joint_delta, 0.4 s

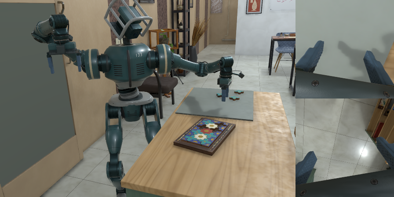R joints -25 134 46 93 -49 98 -147, 412 -290 1154, 0 0 -100, 0 100 0, 110. L joints -50 55 68 116 -105 109 50, 211 548 883, 2 0 -100, 84 -55 1, 74. Torso joints 329. Base. Camera 1574 -29 1384, -94 8 -32, 10 99 -5

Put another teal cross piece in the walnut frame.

R500500500500500500500500 L449416611414455512331500 B500500500
